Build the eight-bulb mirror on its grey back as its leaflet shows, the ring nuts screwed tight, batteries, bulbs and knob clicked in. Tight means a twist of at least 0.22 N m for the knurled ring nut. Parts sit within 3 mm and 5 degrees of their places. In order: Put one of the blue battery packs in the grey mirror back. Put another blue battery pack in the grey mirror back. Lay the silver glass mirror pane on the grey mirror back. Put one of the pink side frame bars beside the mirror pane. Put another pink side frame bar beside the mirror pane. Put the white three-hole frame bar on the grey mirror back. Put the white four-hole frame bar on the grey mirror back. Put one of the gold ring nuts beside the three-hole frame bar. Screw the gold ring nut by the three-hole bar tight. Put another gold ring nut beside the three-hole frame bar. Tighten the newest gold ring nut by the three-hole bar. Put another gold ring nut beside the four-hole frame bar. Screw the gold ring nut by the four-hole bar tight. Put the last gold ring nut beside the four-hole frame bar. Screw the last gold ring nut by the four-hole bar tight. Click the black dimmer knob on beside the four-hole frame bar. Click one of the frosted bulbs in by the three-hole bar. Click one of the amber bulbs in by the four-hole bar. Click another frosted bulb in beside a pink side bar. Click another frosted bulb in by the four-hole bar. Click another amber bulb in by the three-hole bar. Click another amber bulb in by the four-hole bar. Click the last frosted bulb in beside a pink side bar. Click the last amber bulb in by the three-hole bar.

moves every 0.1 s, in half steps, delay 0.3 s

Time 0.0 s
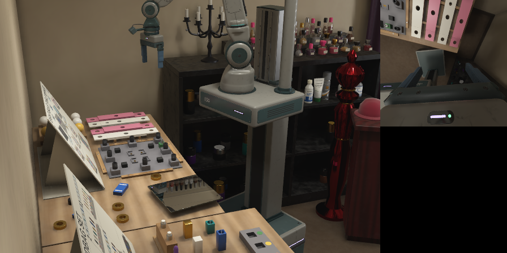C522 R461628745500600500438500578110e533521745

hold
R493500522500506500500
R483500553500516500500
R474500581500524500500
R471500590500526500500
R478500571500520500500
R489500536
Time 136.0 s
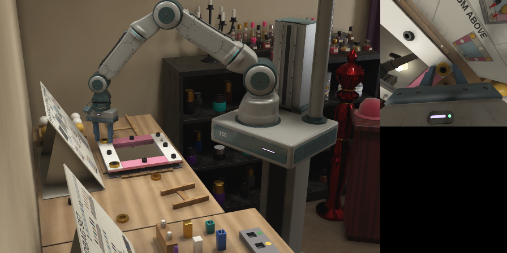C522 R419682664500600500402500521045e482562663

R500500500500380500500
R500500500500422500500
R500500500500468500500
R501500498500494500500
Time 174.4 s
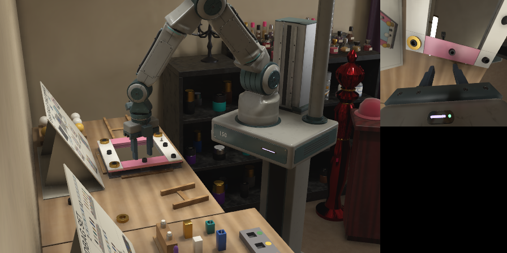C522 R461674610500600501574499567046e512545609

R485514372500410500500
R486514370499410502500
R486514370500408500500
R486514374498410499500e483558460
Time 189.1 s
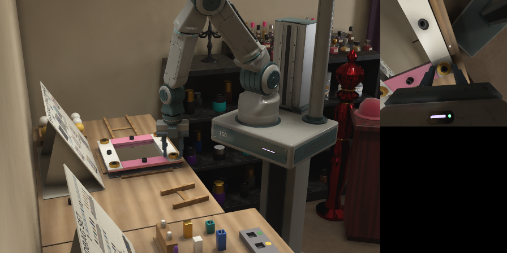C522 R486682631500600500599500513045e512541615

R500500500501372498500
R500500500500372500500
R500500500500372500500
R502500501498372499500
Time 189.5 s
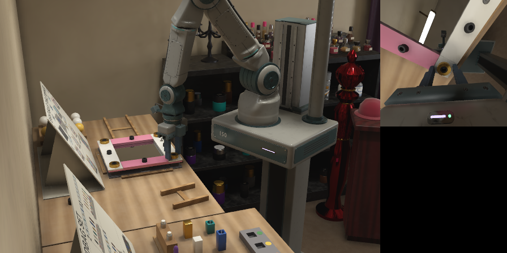C522 R486682631500600500551500586045e509539625

R500500500501372498500
R500500500500372500500
R500500500500372500500
R502500501500372500500
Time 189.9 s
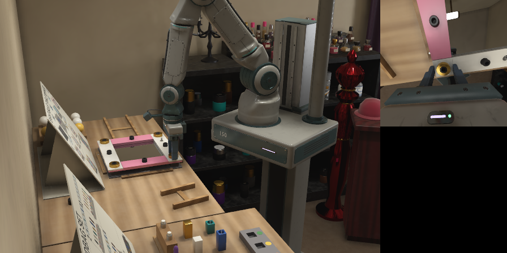C522 R486682632500600500464500593045e507538632

R500500500500372500500
R501500498500372500500
R500500500500372500500
R500500500500372500500e493502519
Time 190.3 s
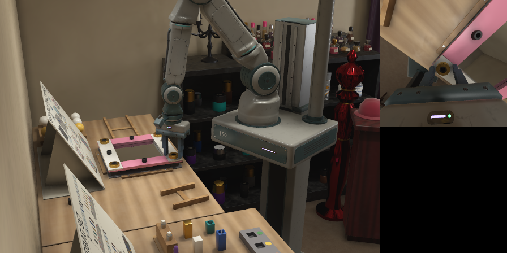C522 R486682632500600500405500530045e506538637

R502500501500372500500
R502500501500372500500
R500500500501380498500
R500500500500422500500
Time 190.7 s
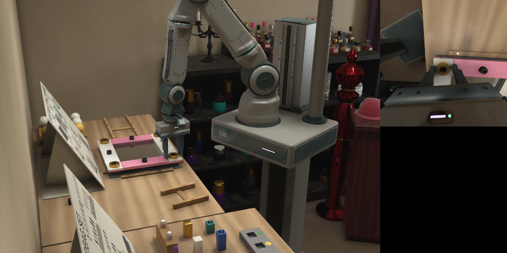C522 R486682631500600500417500444045e505538641

R498500499500468500500
hold
hold
hold
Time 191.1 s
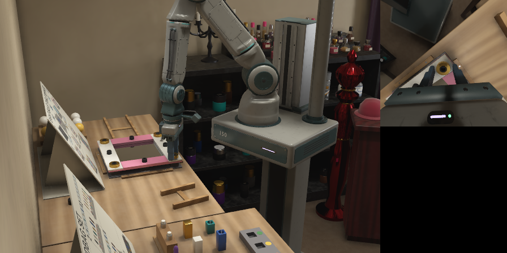C522 R486682631500600500480500402045e503538646

R502500501500550500485
R502500501500600500500
R500500500500628500500
R500500500500630500500
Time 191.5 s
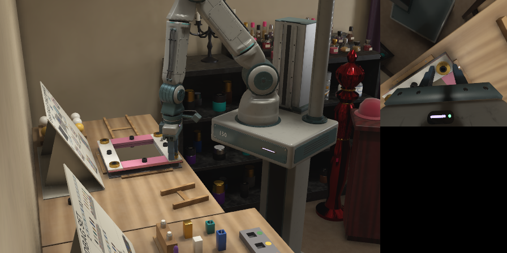C522 R486682631500600500482501402045e503538646

R498500499500630500500
R498500499502628501500
R498500499502628501500
R498500499502628501500
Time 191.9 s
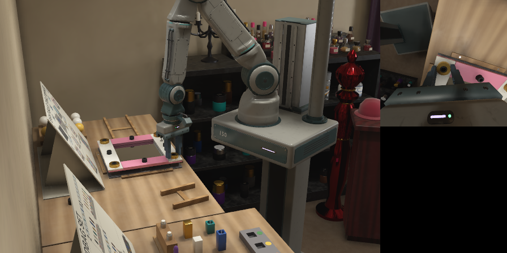C522 R486682632501600500418501442035e504538642

R498500499499628502500e508500472
R498500499499628502500
R498500499502628501500
R498500499502628501500
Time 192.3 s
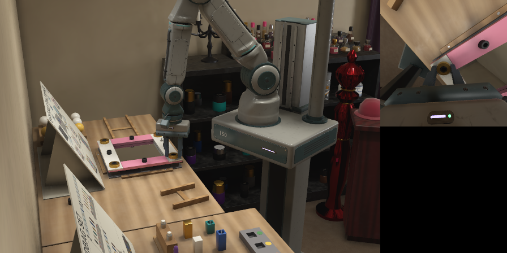C522 R486682632501600500404501528035e506538637

R497500501502628501500
R497500501501628503500
R497500501501628503500
R497500501502628501500
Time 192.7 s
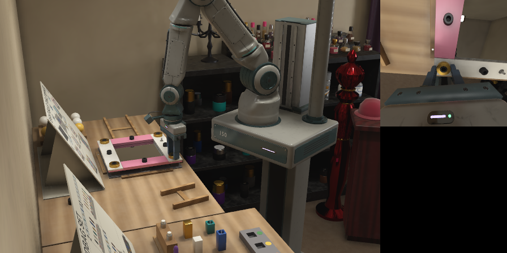C522 R486682632501600500462500592035e507538631

R497500501502628501500
R497500501502628501500
R497500501502628501500
R497500501500630500500
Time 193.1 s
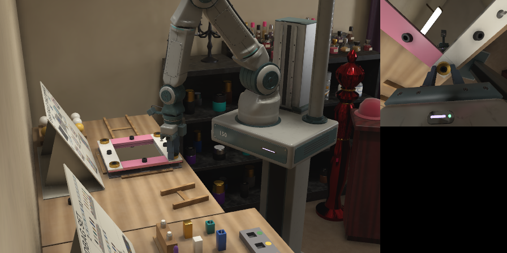C522 R486682631501600500548500588035e509539625

R497500501502630501500
R497500501502628501500
R497500501502628501500
R497498501501612503500
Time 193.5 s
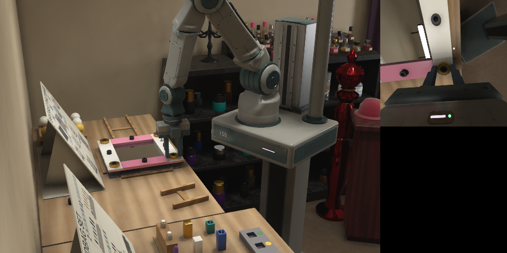C522 R486682631501600500599499517035e512541615

R497498501499528502500
R497498501500436500510
R497500501500382500500
R500500500500370500500
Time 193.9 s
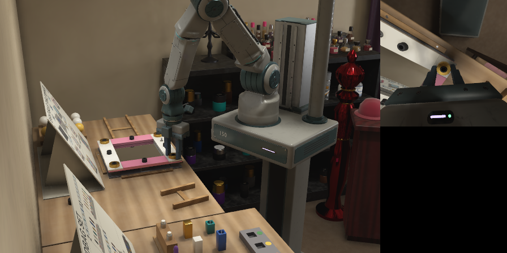C522 R486682631501600500577499436035e514545606

R503500499500370500500
R502500501500370500500
R500500500498370499500
R500500500499370497500
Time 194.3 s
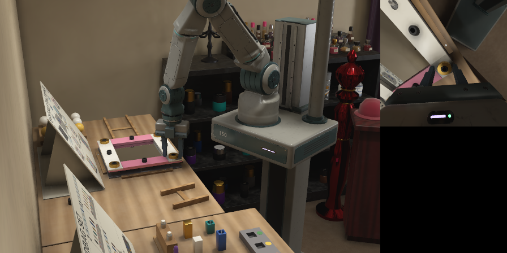C522 R486682632500600500600500491045e512542613

R500500500500372500500
R501500498500372500500
R502500501500372500500
R500500500500372500500
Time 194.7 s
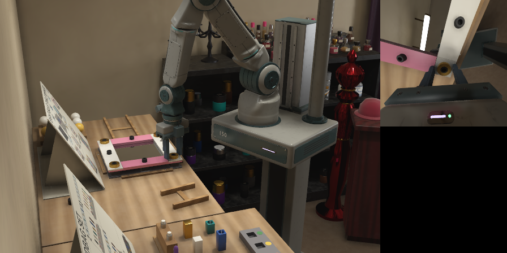C522 R486682632501600500569500573045e509540622

R500500500500372500500
R500500500501372498500
R500500500501372498500
R500500500500372500500
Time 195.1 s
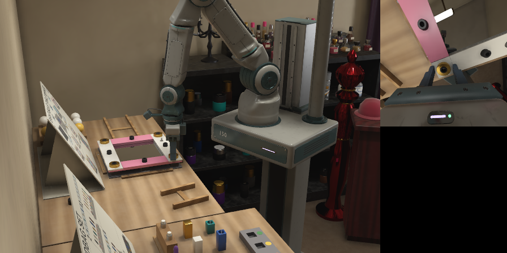C522 R486682631500600500486500599045e507538630

R500500500498372499500
R502500501500372500500
R500500500500372500500e497500515
R500500500500372500500
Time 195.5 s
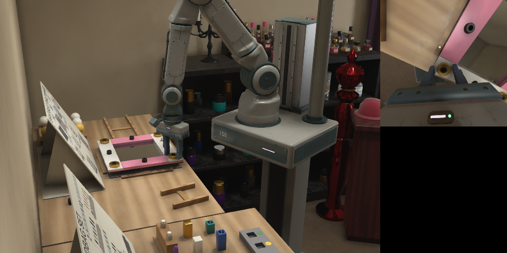C522 R486682631500600500414500551045e506538635

R500500500500372500500
R500500500500372500500
R502500501500372500500
R502500501500380500500
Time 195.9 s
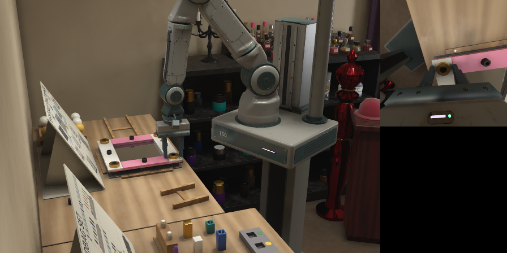C522 R486682631500600500407500464045e505538639

R500500500500422500500
R500500500500468500500
hold
hold
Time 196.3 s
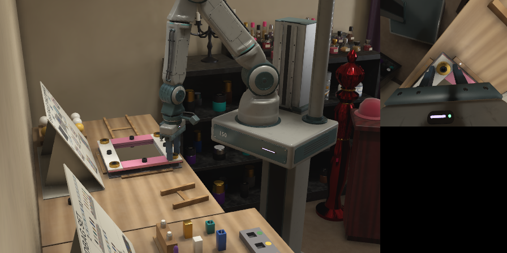C522 R486682632500600500469500405045e504538644

hold
R498500499500550500482
R500500500500596500500
R500500500500622500500
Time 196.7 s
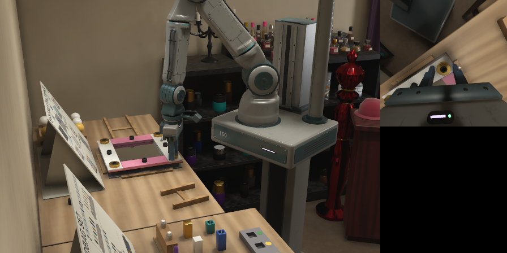C522 R486682632500600500483500402045e503539645

R500500500500624500500
R500500500500624500500
R498500499500624500500
R498500499500624500500
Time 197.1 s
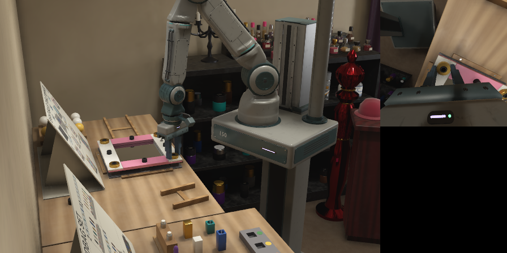C522 R486682632500600500427500431034e504538642

R498500499502624501500
R498500499502624501500
R498500499502620501500
R498500499500594500500
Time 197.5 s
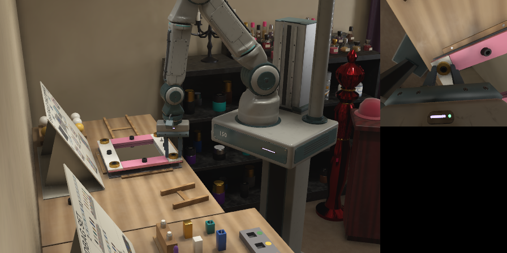C522 R486682632501600500401501510034e505538639

R498500499502564501500
R498500499502548501500
R498500499501544503500
R497500501501544503500
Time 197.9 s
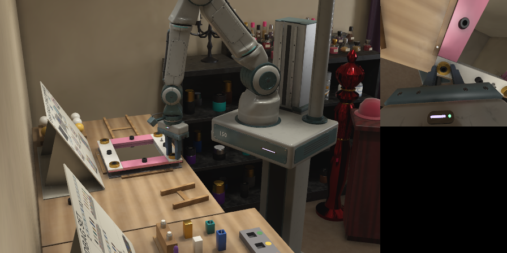C522 R486682632501600500432501573034e506538634

R497500501500542500500e505500482
R497498501500542500500
R497500501502542501500
R497500501502544501500
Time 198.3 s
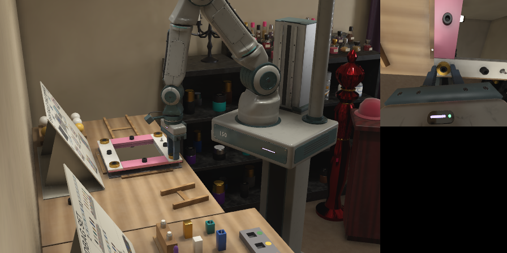C522 R486682632501600500456500590034e507538633

R497500501502544501500
R497498501502544501500
R497498501502544501500
R500500500500498500500
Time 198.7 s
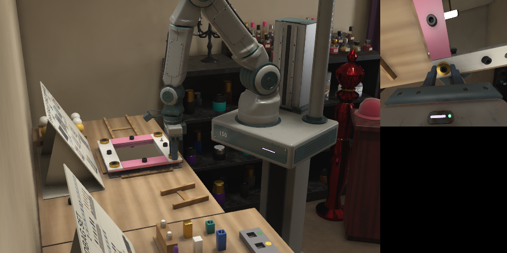C522 R486682632501600500483500599034e507539629

hold
hold
hold
hold
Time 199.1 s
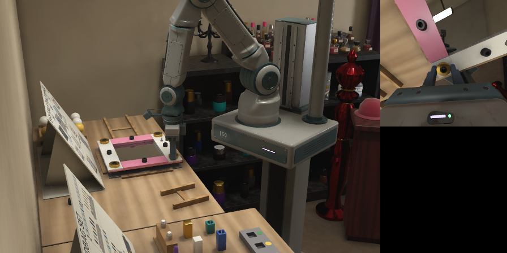C522 R486682632501600500495500600034e508539628

R500500500500500500511
hold
hold
hold
R500478500
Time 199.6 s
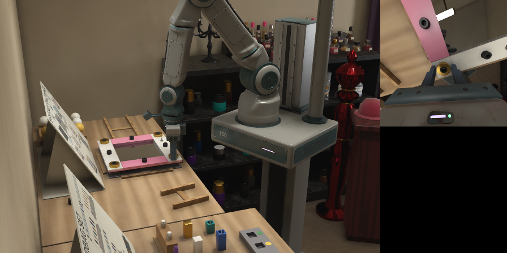C522 R486682632501600500493500600045e508539628

R496458495500502500489
R474448474501514503500
R446456451501530506500
R419472427500542507500
